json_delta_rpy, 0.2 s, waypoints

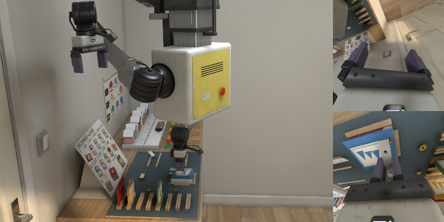R 187 -149 91, 0 0 -100, -49 87 0, 19. L 140 391 671, -3 -1 -100, -1 100 -1, 94. Base. Camera -829 1178 855, 61 -74 -27, -78 -63 -3

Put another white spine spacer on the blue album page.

{"right": {"position": {"x": -11.9, "y": 7.6, "z": -4.0}, "rotation": {"roll": 0.0, "pitch": 0.5, "yaw": 3.5}, "grip": 0.00}, "left": {"position": {"x": 0.0, "y": -0.1, "z": -0.3}, "rotation": {"roll": -0.1, "pitch": 0.0, "yaw": 0.0}}}
